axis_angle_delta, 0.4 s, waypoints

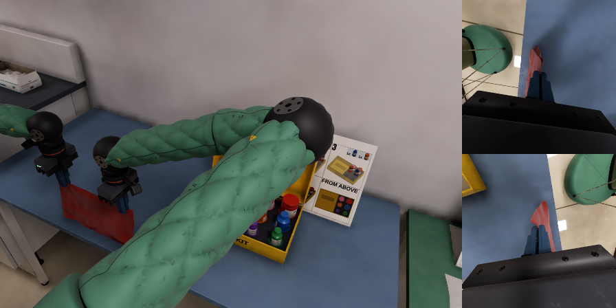R 559 5 916, 0 0 -100, -100 4 0, 2. L 565 241 916, 0 0 -100, 100 -3 0, 2. Base. Camera 84 -507 1634, 74 29 -61, 41 -91 6

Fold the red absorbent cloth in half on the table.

right position: 6.5 -0.3 -1.8; rotation: 0.06 1.00 0.01 4.9; gripper: 0.0
left position: 6.6 -0.3 -1.8; rotation: 0.01 1.00 0.00 5.2; gripper: 0.0
base: 0.0 0.0 0.0
